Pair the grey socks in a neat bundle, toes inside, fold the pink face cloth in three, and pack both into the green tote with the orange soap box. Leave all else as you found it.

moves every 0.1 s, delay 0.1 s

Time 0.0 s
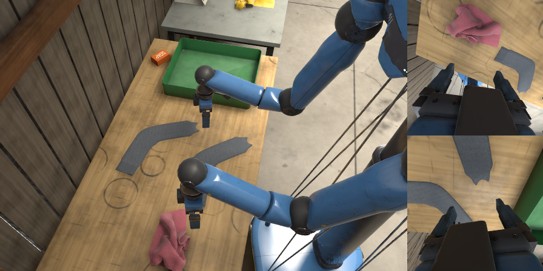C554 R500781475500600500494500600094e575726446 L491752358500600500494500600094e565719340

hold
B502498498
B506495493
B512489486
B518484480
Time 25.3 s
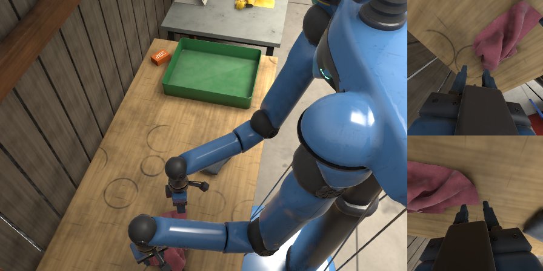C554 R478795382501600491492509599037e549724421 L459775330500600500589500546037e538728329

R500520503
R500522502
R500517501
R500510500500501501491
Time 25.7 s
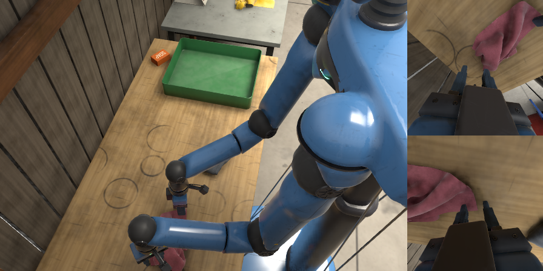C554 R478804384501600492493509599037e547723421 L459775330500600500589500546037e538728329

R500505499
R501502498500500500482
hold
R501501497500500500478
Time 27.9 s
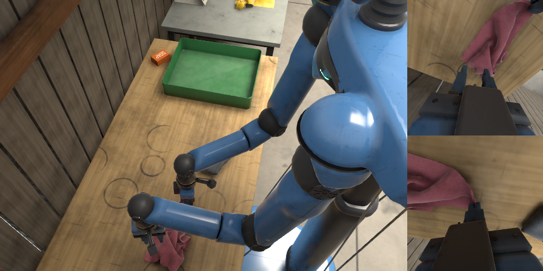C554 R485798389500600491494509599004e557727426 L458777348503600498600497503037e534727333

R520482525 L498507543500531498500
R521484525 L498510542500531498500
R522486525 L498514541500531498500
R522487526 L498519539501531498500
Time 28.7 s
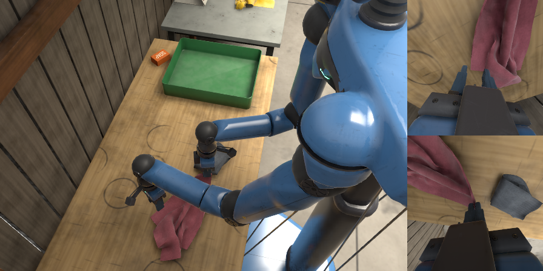C554 R502785410500600491494509599004e579729435 L456790383505600492562491422037e522722347

L500502502501503500500
hold
hold
hold
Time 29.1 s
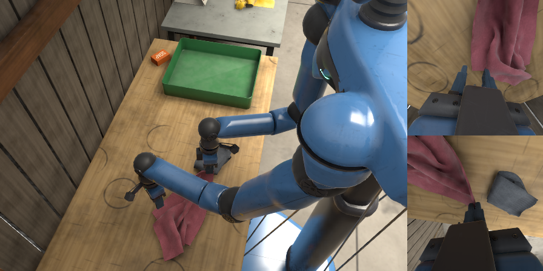C554 R504784412501600491494509599004e581729435 L456792385505600493555491417037e521721349

hold
L498505499500497500497
L496512497500495500500
L494518496500492500500
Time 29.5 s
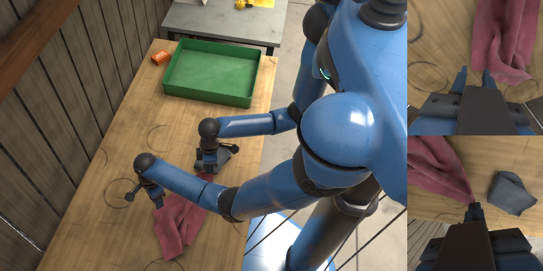C554 R504784412501600491494509599004e581729435 L456793385505600493557491418037e520721349

L493522497500490500500
L495523498500492500500
L498520499500495500500
L500514500
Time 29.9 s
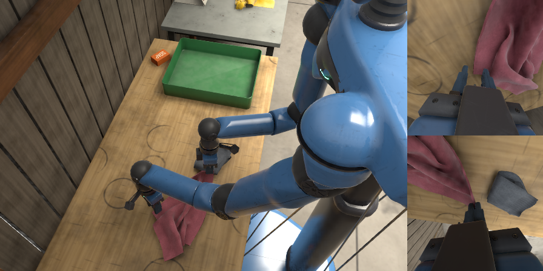C554 R504784412501600491494509599004e581729435 L453802384506600493566491426034e515718350

L500508500500499501492
L501503499
L501501499500500500491
L502502498
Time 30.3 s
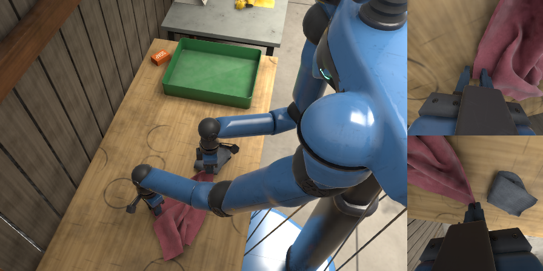C554 R504784412501600491494509599004e581729435 L453806384506600493568491427026e514717351

L502502498500500500491
L503502497
L504503496500500500495
L505503495500500500495
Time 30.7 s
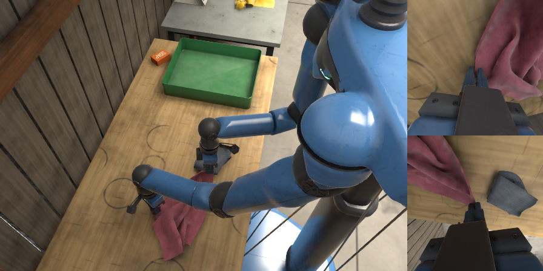C554 R504784412501600491494509599004e581729435 L453806383506600493568491427007e515718350

L505504494
L505504495
L505505495
L505505496500501499490
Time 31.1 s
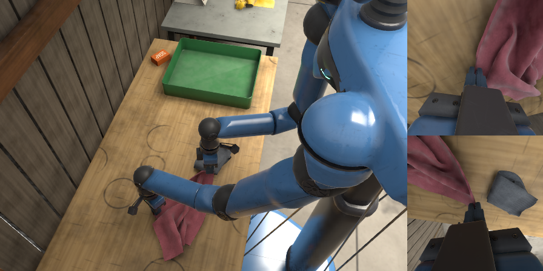C554 R504784412501600491494509599004e581729435 L454806382505600494568492427006e516719349

hold
hold
hold
hold
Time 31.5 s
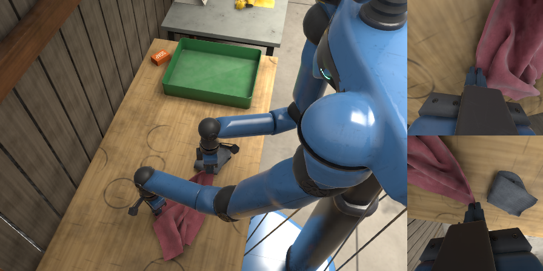C554 R504784412501600491494509599004e581729435 L455806382506600494568492427005e517719349

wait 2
L501506498
hold
R498499500500499500500 L501504498
R493493500502496502500 L499496496501498503500
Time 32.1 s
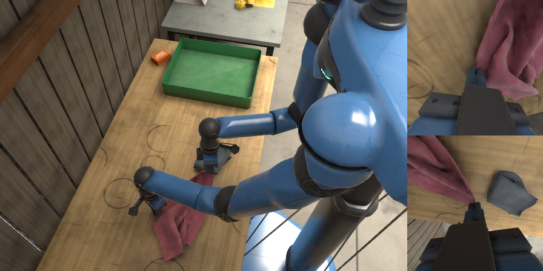C554 R504784412500600491494509599004e581729435 L455805381506600494568492427004e517719349

R487485500505492504500 L496486494503496506500
R480476500509486507500 L494471492505493509500
R475470501511482509500 L493458491506492511500
R472467501511481510500 L494454489507491512500
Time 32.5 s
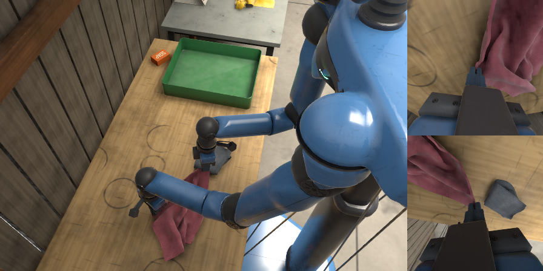C554 R498778412495600498481501598004e578729435 L453799379498600499572501431003e525723344

R471468501512481510500 L493454489507491512500
R470470501512481510500 L491455489507491512500
R468470501512481510500 L490456488507490512500
R467471501512481509500 L489457486507490513500
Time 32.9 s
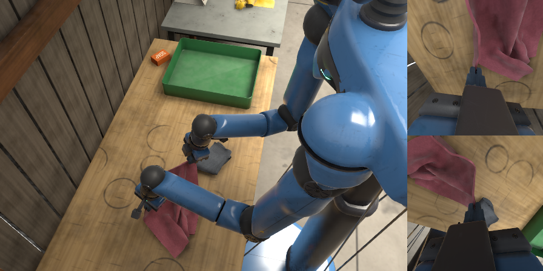C554 R486764413478597512455479587004e571729432 L450778374479597508579522442003e535727337

R467473501512481509500 L487457484507491513500
R466474501511481510500 L485458482508491513500
R465475501511480510500 L484459480508491512500
R465475502512480510500 L482461478507491512500
